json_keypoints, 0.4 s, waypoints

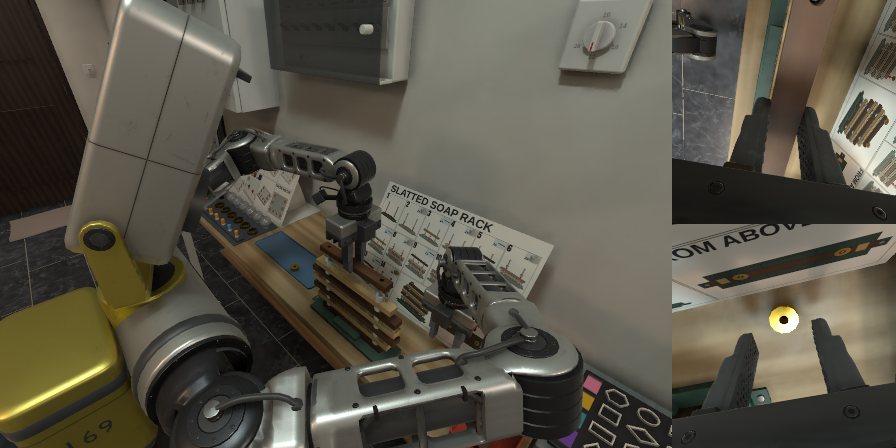R 505 -197 835, 0 1 -100, 1 -100 -1, 44. L 407 -11 987, 0 -1 -100, 100 2 0, 23. Base. Camera 22 -416 1425, 55 66 -52, 76 -65 -1
{"right": {"points": [505.4, -197.8, 954.8, 504.8, -165.1, 835.0, 505.7, -229.0, 834.6]}, "left": {"points": [407.2, -9.5, 1106.7, 428.3, -10.4, 986.6, 385.4, -11.2, 986.8]}, "base": [0.0, 0.0, 0.000]}

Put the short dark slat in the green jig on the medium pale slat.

{"right": {"points": [505.4, -197.9, 954.4, 504.8, -165.1, 834.7, 505.7, -229.0, 834.2]}, "left": {"points": [407.1, -9.8, 1084.2, 425.2, -10.4, 964.1, 388.2, -11.2, 964.3]}, "base": [0.1, 0.0, 0.000]}
